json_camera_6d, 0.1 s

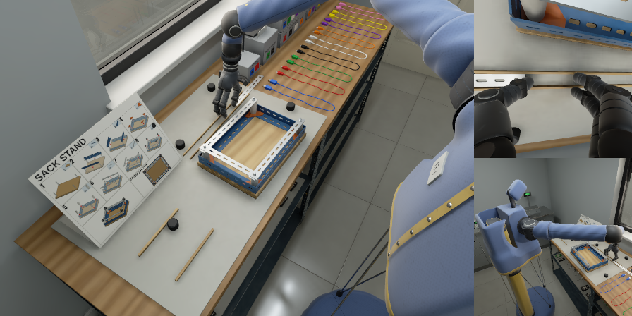R -37 -214 1413, -7 74 67, -52 55 -66, 72, tips 0 -48 176, 15 47 178, -15 47 178. Base. Camera 987, -2 -64 -77
{"arm": {"position": [-0.037, -0.214, 1.413], "rotation": [0.851, 0.394, -0.346, -0.520, 0.547, -0.656], "gripper": 0.072, "thumb": [0.000, -0.048, 0.176], "index": [0.015, 0.047, 0.178], "middle": [-0.015, 0.047, 0.178]}, "base": [0.000, 0.000, 0.000]}

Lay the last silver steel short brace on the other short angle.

{"arm": {"position": [-0.038, -0.213, 1.413], "rotation": [0.851, 0.394, -0.346, -0.520, 0.546, -0.657], "gripper": 0.076, "thumb": [0.000, -0.051, 0.177], "index": [0.015, 0.047, 0.178], "middle": [-0.015, 0.046, 0.178]}, "base": [0.000, 0.000, 0.000]}
